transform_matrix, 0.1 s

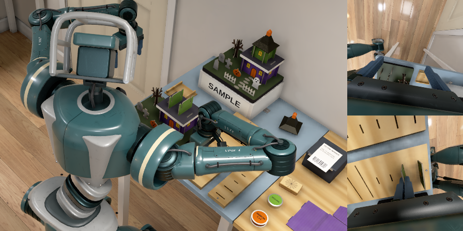R 323 -209 45, 0 0 -100, -99 15 0, 2. L 449 229 162, 0 0 -100, 99 -14 0, 110. Base. Camera -681 -666 1320, 61 36 -71, 58 -81 9
right matrix: -0.146 -0.989 -0.001 0.323 -0.989 0.146 -0.001 -0.209 0.001 0.001 -1.000 0.045; gripper: 0.002
left matrix: 0.139 0.990 -0.001 0.449 0.990 -0.139 0.000 0.229 0.000 -0.001 -1.000 0.162; gripper: 0.110
base: 0.000 0.000 0.000

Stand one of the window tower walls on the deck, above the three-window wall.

right matrix: -0.147 -0.989 0.000 0.323 -0.989 0.147 -0.001 -0.209 0.001 0.000 -1.000 0.083; gripper: 0.000
left matrix: 0.139 0.990 -0.001 0.450 0.990 -0.139 0.000 0.229 0.000 -0.001 -1.000 0.162
